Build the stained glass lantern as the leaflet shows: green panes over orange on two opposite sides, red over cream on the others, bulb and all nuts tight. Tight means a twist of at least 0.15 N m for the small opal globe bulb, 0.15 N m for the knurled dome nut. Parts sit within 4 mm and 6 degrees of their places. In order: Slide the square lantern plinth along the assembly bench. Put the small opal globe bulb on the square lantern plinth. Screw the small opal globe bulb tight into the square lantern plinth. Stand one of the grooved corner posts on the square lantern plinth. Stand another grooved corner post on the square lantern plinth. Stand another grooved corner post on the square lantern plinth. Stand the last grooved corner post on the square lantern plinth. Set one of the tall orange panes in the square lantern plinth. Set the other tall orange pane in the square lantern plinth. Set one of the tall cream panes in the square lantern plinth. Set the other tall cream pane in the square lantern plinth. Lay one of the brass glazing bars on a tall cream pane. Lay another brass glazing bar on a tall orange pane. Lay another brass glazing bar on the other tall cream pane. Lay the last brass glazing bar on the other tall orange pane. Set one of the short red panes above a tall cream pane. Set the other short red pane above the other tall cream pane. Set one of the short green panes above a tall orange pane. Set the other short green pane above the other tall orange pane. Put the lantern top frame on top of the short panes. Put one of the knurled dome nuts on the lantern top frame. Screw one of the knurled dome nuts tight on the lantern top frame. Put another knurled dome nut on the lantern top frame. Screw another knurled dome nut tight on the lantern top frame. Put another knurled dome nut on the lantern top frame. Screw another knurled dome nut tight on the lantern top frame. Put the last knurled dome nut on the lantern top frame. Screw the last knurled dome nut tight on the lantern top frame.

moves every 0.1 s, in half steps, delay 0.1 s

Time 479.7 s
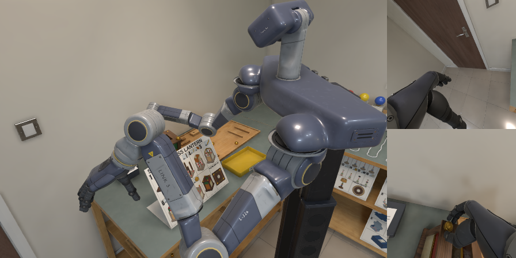C529 R428687566501600500465501594025t515527624i524568625m506568625r490543556l478542551e513647518 L443614367500600500600500506096t515512623i521394624m504394625r487393622l472396602e499626336

R501498499500404503500t500498500i500501500r500498504l500498504
R501498499500410503500r500497505l501497504
R501500499499414501500r500499506l501498505
R501498499499418501500
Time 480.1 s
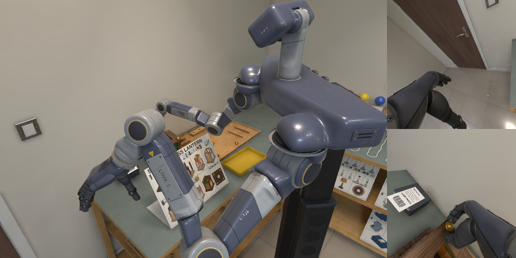C529 R428687566501600500408501539027t515526624i524568625m506568625r490541560l478539554e521649522 L443614367500600500600500506096t515512623i521394624m504394625r487393622l472396602e499626336

R501496499499432501500r500501503
R501496499499448501500t500504500i500496500m500496500r500499503l500500503
R503496497499466501500t500505500m500495500
R503498497500482500500i500496500m500495500
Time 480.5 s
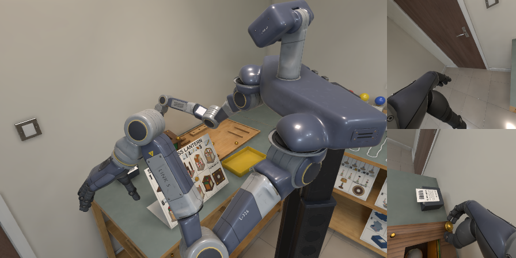C529 R428687566500600500400500496026t515526624i524568625m506567625r490541564l479539557e518642528 L443614367500600500600500506096t515512623i521394624m504394625r487393622l472396602e499626336

R503498497500494500500t500501500i499500500m499500500
R503498497500504500500t501505498i500498499m500499499r500501499e503496503
R503498497500514500500t501509497i500497499m500497498r500500497l501500498e510506501
R501498499500524500500t501511497i500495499m500495498
